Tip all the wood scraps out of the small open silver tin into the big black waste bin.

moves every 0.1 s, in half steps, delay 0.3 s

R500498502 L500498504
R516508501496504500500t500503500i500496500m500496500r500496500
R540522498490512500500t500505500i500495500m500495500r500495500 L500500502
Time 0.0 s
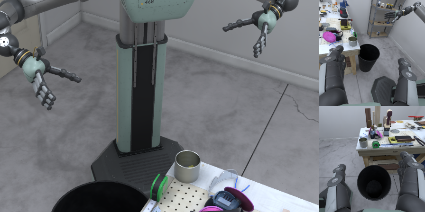C538 R434736566581543459456497410126t500425645i523574647m500574647r477574647e371721669 L584719629427540445436487575126t500576645i523426647m500426647r477426647e642728733

R562534495486522503500
R576538495486528503500t500504500i500496500m500496500r500496500
R586540494486530503500t500503500i500496500m500496500r500496500
R592542492486532503500t500503500
R596540488490536502500t500503500
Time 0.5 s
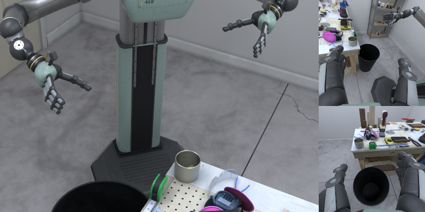C538 R444742565575540447446490416121t500429645i523569647m500569647r477569647e373729672 L583719629427541445436487575126t500576645i523426647m500426647r477426647e642727733

R600538488494538502500t500502501
R602532488500536504500t500508502i500496501m500496501r500496501
R601526486504536504500t500501500i500500499m500500499r500500499
R599518484508534504500t500503500i500498500m500498500r500498500
R605514483514532505500t500497498i500502499m500502499r500502499
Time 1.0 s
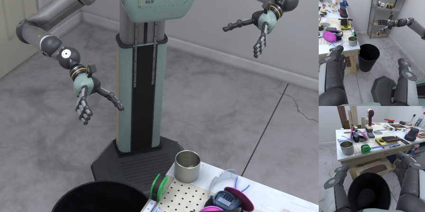C538 R469753561553537424423483438114t500433646i523565647m500565647r477565647e383745673 L584719629427541445436487575126t500576645i523426647m500426647r477426647e642727733

R605510481520528505500i500501500m500501500r500501500
R601506482524526505500t500498499
R597502480528522505500
R593500478530518505500
R587500480532514505500
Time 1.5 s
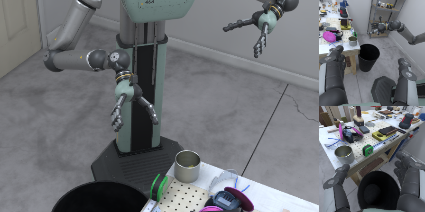C538 R496758555528550418409486461112t500434645i523564647m500564647r477564647e411764654 L584719629427541445436487575126t500576645i523426647m500426647r477426647e642727733

R581500480534510505500
R573504481534506505500
R563510481534504505500
R553514482534500503500
R541516484530498501500
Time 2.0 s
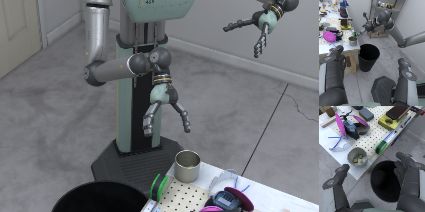C538 R521759550514574434405492470113t500434645i523564647m500564647r477564647e452766636 L584719629427541445436487575126t500576645i523426647m500426647r477426647e642728733

R530516489526496501500
R522516491522494501500
R512512495514496499500
R502504498
hold
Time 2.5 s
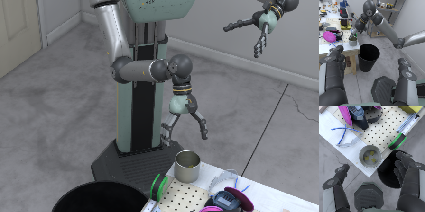C538 R534764546513590458406498467113t500434645i523564647m500564647r477564647e478757631 L584719629427540445436487575126t500576645i523426647m500426647r477426647e642728733

hold
hold
L498498502
hold
R496498502
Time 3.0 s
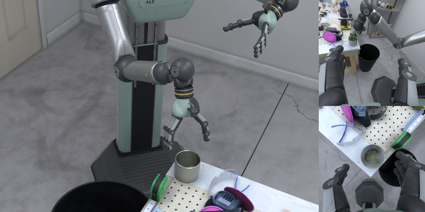C538 R535766545514592462406500466113t500434645i523564647m500564647r477564647e481755630 L584719629427540445436487575126t500576645i523426647m500426647r477426647e642728733

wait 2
R496500500t500501500
R498518496t500505500i500497500m500497500r500497500
R498538490t500506500i500496500m500496500r500496500
R499552488t500504500i500496500m500496500r500496500
R501554486t500502500i500496500m500496500r500496500
R501550488t500501500i500495500m500495500r500495500
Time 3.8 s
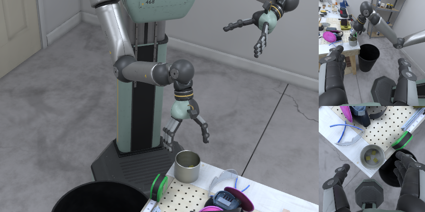C538 R535768544514592462406500466109t500436645i523563647m500563647r477563647e481756630 L584719629427540445436487575126t500576645i523426647m500426647r477426647e642728733

R500544490t500502500
R500536494i500495500m500495500r500495500
R500528494t500503500i500495500m500495500r500495500
R500516498t500503500i500495500m500495500r500495500
R498504500t500503500i500495500m500495500r500495500
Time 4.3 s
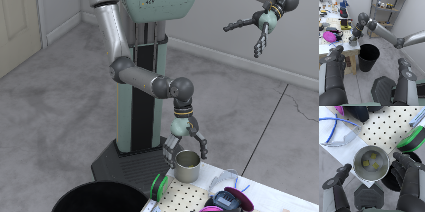C538 R536782541513592462406500466099t500440645i523557647m500557647r477557647e477757631 L584719629427540445436487575126t500576645i523426647m500426647r477426647e642728734

Rt500504500i500495500m500495500r500495500
Rt500504500i500495500m500495500r500495500
Rt500504500i500495500m500495500r500495500
Rt500504500i500495500m500495500r500495500
Rt500505500i500495500m500495500r500495500
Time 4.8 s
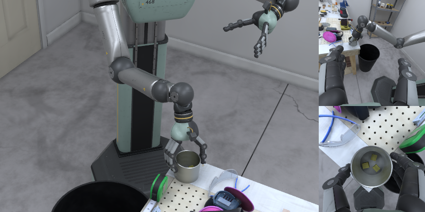C538 R536785540514592462406500466088t500444645i523550647m500550647r477550647e476758631 L584719629427540445436487575126t500576645i523426647m500426647r477426647e642728734

Rt500505500i500495500m500495500r500495500
Rt500500499i500495500m500501500r500495500
Ri500495500m500501500r500495500
Rt500499500i500499500r500495500
Ri500501500r500495500
Rt500505501i500499500m500499500r500499500
Rt500513500i500496500m500496500r500498500
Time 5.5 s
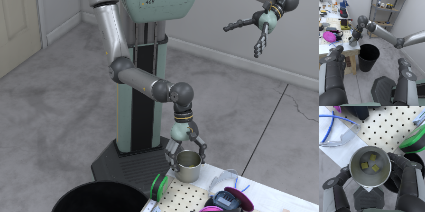C538 R536785540514592462406500466083t500446644i523541647m500547647r477541647e476758631 L584719629427540445436487575126t500576645i523426647m500426647r477426647e642728733

Rt500519500i500492500m500493500r500495500
Rt500522499i500490499m500491500r500491499
Rt500520499i500489499m500490500r500490499
Ri500488499r500489499
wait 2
R498482502
R498464502
R498448500
R498440502
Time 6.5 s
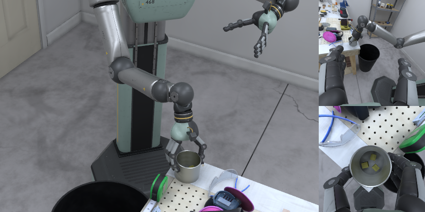C538 R536785540514592462406500466078t500450645i523542647m500546647r477540647e476758631 L584719629427540445436487575126t500576645i523426647m500426647r477426647e642728733

R498438502
R498438502
R498442502
R498454502
R498470500
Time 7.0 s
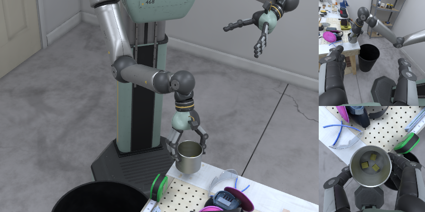C538 R536773540514592462406500466078t500450645i523542647m500546647r477539647e480755629 L584719629427540445436487575126t500576645i523426647m500426647r477426647e642728734

hold
R496498502
R496498502
R494498502500502500500
R484490503502510500500
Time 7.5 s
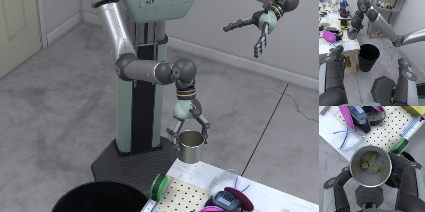C538 R537763540514592462406500466078t500450645i523542647m500546647r477539647e482751627 L584719629427540445436487575126t500576645i523426647m500426647r477426647e642728733

R470484501502520500500
R446490500504528498500
R422504501508532496500e480510501
R406522502512530495500
R400538504514528493500
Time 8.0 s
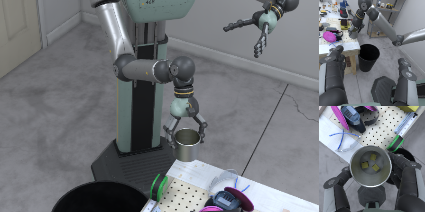C538 R532761540510592462403500476078t500450645i523542647m500546647r477539647e481751626 L584719629427540445436487575126t500576645i523426647m500426647r477426647e642728733

R404550506514526493500
R406558508514526491500
R412564510514524489500
R418570512516522489500
R425578513517522487500
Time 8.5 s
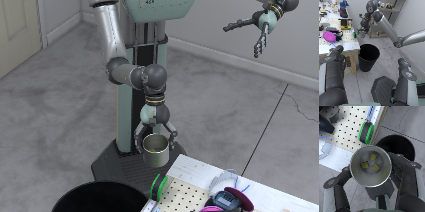C538 R507771541506596471400507503078t500450645i523542647m500546647r477539647e473757629 L584719629427540445436487575126t500576645i523426647m500426647r477426647e642728734

R428582513517524485500
R437582515517524483500
R445580516519524481500
R455576516519524479500
R464568512517524477500
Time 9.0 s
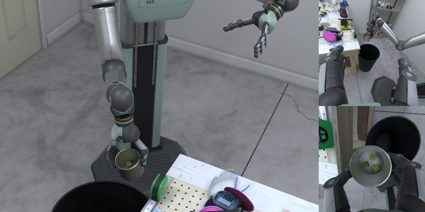C538 R486792544513598484405517527078t500450645i523542647m500546647r477539647e469764637 L584719629427540445436487575126t500576645i523426647m500426647r477426647e642728734

R472558509517524475500
R478550511517522475500
R484542509515520475500
R488534507513522473500
R490524506513520471500
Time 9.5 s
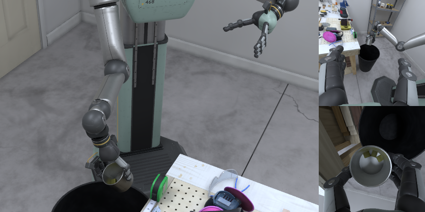C538 R477811548532595497419529551078t500450645i523542647m500546647r477539647e471765638 L584719629427540445436487575126t500576645i523426647m500426647r477426647e642728734

R490518506513520471500
R494510502511520472500
R496506502511520470500
R496502502509520470500
R494500502509518470500
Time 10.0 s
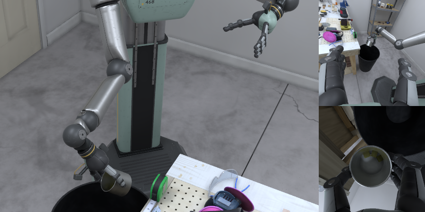C538 R475819550556583500441540570078t500450645i523542647m500546647r477539647e474760633 L584719629427540445436487575126t500576645i523426647m500426647r477426647e642728734

R496500504507518468500
R494502504507518468500
R496502502505518468500
R496500502503518468500
R496502504503518468500
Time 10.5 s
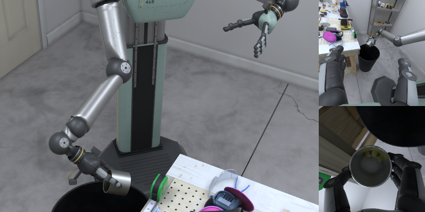C538 R475820550577563493468548582078t500450645i523542647m500546647r477539647e474755627 L584719629427540445436487575126t500576645i523426647m500426647r477426647e642728734

R496502504503518466500
R496502502501518466500
R498502504499518468500
R498502506499520468500
R500502504497518468500
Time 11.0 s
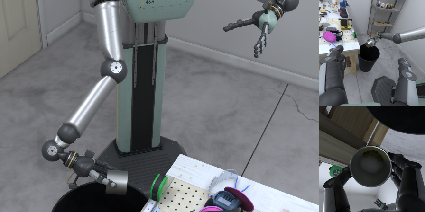C538 R475820550591537480498550586078t500450645i523542647m500546647r477539647e470752622 L584719629427540445436487575126t500576645i523426647m500426647r477426647e642728734

R498504504495518468500
R498504504495520466500
R500502504495520468500
R500502504493518472500
R500502504493516476500
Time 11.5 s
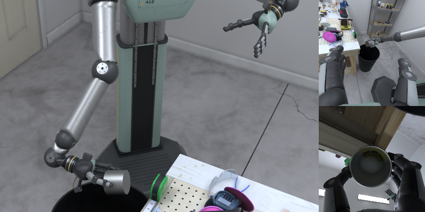C538 R475821550593507463529548582078t500450645i523542647m500546647r477539647e462752620 L584719629427540445436487575126t500576645i523426647m500426647r477426647e642728734

R500500504493516478500
R500498504493514484500
R500500504495512488500
hold
R498498502500502498500
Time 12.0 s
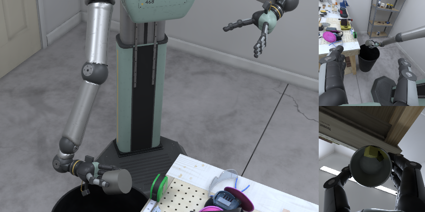C538 R475822550584483448553543573078t500450645i523542647m500546647r477539647e452756623 L584719629427540445436487575126t500576645i523426647m500426647r477426647e642728734

hold
hold
hold
hold
R502496502
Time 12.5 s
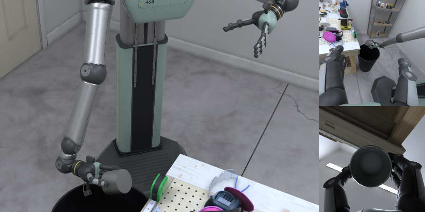C538 R475822551581480445558542570078t500450645i523542647m500546647r477539647e451757625 L584719629427540445436487575126t500576645i523426647m500426647r477426647e642728734

R502496504
hold
hold
hold
R498496500502492506500
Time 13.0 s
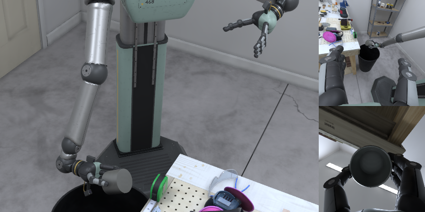C538 R475822551581480445558542570078t500450645i523542647m500546647r477539647e451757624 L584719629427540445436487575126t500576645i523426647m500426647r477426647e642728734

R498496500505486512500
R498496500505482520500
R498496502507480524500
R496492500507478526500
R498492498505478528500
R496494498505478530500
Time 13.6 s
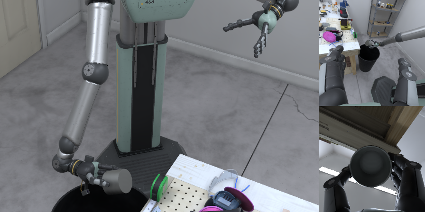C538 R475822551587488452547545576078t500450645i523542647m500546647r477539647e453755622 L584719629427541445436487575126t500576645i523426647m500426647r477426647e642728734

R498494498503480530500
R498494498501480530500
R500494500501480530500
R500494500501480530500
R502494500499480530500
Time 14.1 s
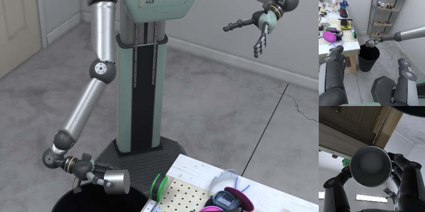C538 R475821550594515471518549585078t500450645i523542647m500546647r477539647e461752620 L584719629427541445436487575126t500576645i523426647m500426647r477426647e642728734

R500494500497480532500
R500496500497482530500
R500494500495482530500
R500494500493480530500
R500496500493480528500
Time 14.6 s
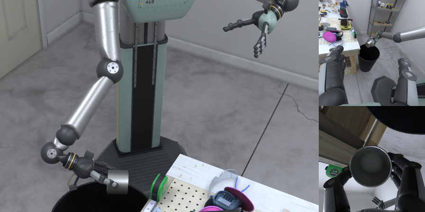C538 R475820550590542489487550586078t500450645i523542647m500546647r477539647e467752621 L584719629427541445436487575126t500576645i523426647m500426647r477426647e642728734

R500496500493480528500
R502496502491480530500
R502494502489480528500
R502494502487480529500
R500496500487482527500
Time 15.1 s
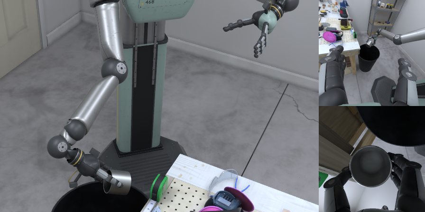C538 R475820550575566502457547577078t500450645i523542647m500546647r477539647e470755625 L584719629427540445436487575126t500576645i523426647m500426647r477426647e642728734

R500496502487480527500
R500494502487480527500
R502488500485480525500
R504482498483480525500
R508470498483480523500
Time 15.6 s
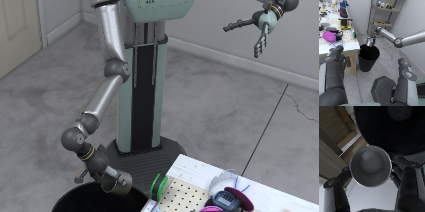C538 R475819550554584506432539562078t500450645i523542647m500546647r477539647e472759631 L584719629427540445436487575126t500576645i523426647m500426647r477426647e642728734

R512458495483478523500
R518444493481478523500e498506508
R524434493481478521500e502504504
R536422490481478519500
R544416488481478517500
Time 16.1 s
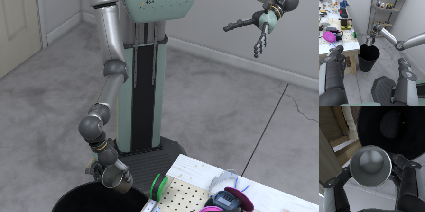C538 R477813548532595500413529541078t500450645i523542647m500546647r477539647e470764637 L584719629427540445436487575126t500576645i523426647m500426647r477426647e642728734

R554414488481478515500
R558420490483480513500
R564422489484480511500
R566426489486482509500
R566434491486484509500
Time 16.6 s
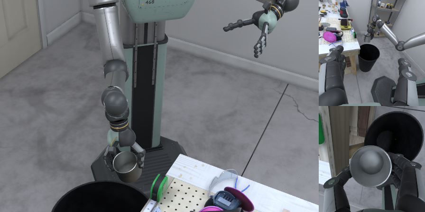C538 R488792545515598487403517517078t500450645i523542647m500546647r477539647e471764637 L584719629427540445436487575126t500576645i523426647m500426647r477426647e642728733

R566440495486484507500
R570442495488484505500
R572448497488484505500
R574454497488482505500
R576462499488480505500
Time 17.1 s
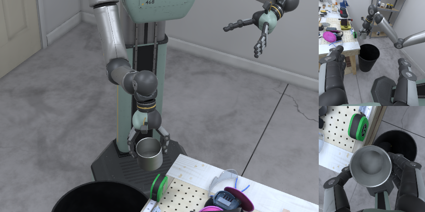C538 R506774542509596475400509498078t500450645i523542647m500546647r477539647e474759631 L584719629427540445436487575126t500576645i523426647m500426647r477426647e642728733

R576474499486478505500
R572490499486474503500
R554514500490476502500
R536538502494480500500
R514554501498488498500
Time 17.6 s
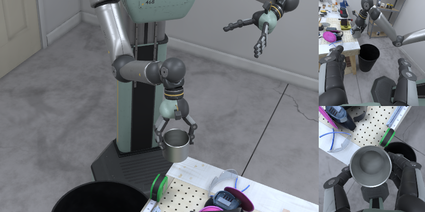C538 R527763541509593466402502480078t500450645i523542647m500546647r477539647e480752626 L584719629427540445436487575126t500576645i523426647m500426647r477426647e642728733

R502562502
R496560502
R496552502
R498538500498500500500
R498532502
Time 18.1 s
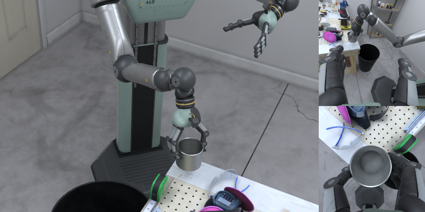C538 R537773540514592463406500466078t500450645i523542647m500546647r477539647e480755629 L584719629427540445436487575126t500576645i523426647m500426647r477426647e642728733

R498520502
R496514502
R496506500
hold
hold
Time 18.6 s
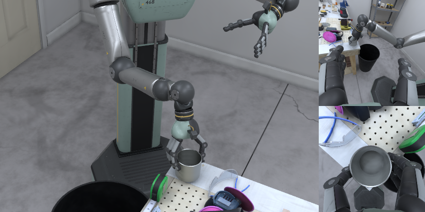C538 R537784540514592462406500466078t500450645i523542647m500546647r477539647e477758631 L584719629427540445436487575126t500576645i523426647m500426647r477426647e642728733

hold
hold
hold
R496498502
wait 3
Rt500509500i500494500m500495500r500495500
Rt500499500i500499500m500500501r500499500
R496498500i500501500m500501500r500501500
hold
Rt500500501i500501500m500501500r500501500
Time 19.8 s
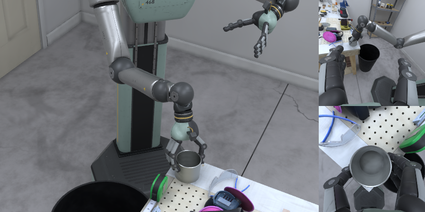C538 R537785540514592462406500466078t500450645i523542647m500546647r477539647e477758631 L584719629427540445436487575126t500576645i523426647m500426647r477426647e642728733

Rt500499500i500501500m500502500r500502500
Rt500496500i500506500m500505500r500506500
Rt500492500i500511500m500508500r500513500
Rt500490500i500514500m500511500r500516500
Ri500511500r500513500
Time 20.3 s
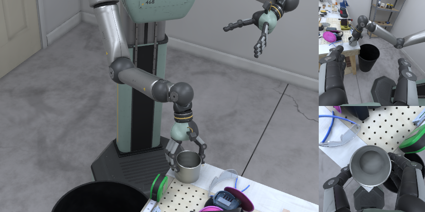C538 R536785540514592462406500466083t500447645i523543647m500548647r477541647e476758631 L584719629427540445436487575126t500576645i523426647m500426647r477426647e642728733

Rt500497499m500505499
hold
Rt500501500
hold
R496490504
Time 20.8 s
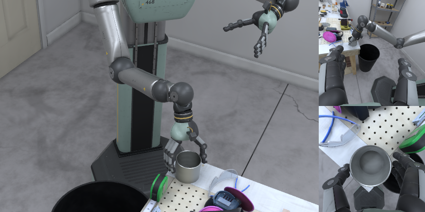C538 R536785540514592462406500466103t500439645i523558647m500559647r477558647e476758631 L584719629427540445436487575126t500576645i523426647m500426647r477426647e642728733

R496474508
R495456512
R493440516
R493426518
R493416520
R491416520e530478491
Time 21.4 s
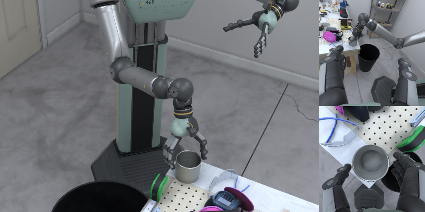C538 R536780541514592462406500466103t500439645i523558647m500559646r477558647e477758631 L584719629427540445436487575126t500576645i523426647m500426647r477426647e642728733

R491416522
R491424520
R493432516
R493452512
R496478506
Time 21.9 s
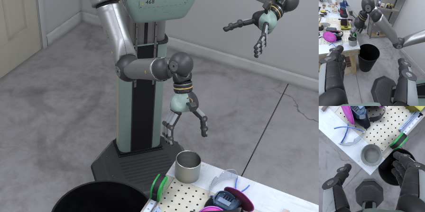C538 R534759547514591462406500466103t500439645i523558647m500559646r477558647e483754630 L584719629427540445436487575126t500576645i523426647m500426647r477426647e642728733

hold
hold
hold
hold
R496498502
